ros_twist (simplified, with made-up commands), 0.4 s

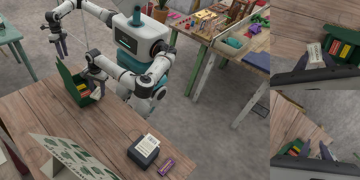R 398 -341 942, 1 17 -98, -85 -52 -10, 40. L 399 66 916, 0 1 -100, 42 -91 -1, 56. Base. Camera 774 745 1722, -50 -50 -71, -75 66 6

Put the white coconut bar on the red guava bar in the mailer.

right_twist: {linear: {x: 0.000, y: 0.000, z: 0.000}, angular: {x: 0.00, y: 0.00, z: 0.00}}
right_gripper: {position: 0.040}
left_twist: {linear: {x: 0.054, y: -0.210, z: -0.003}, angular: {x: 0.00, y: 0.00, z: -0.83}}
left_gripper: {position: 0.054}
cmd_vel: {linear: {x: 0.000, y: 0.000}, angular: {z: 0.000}}
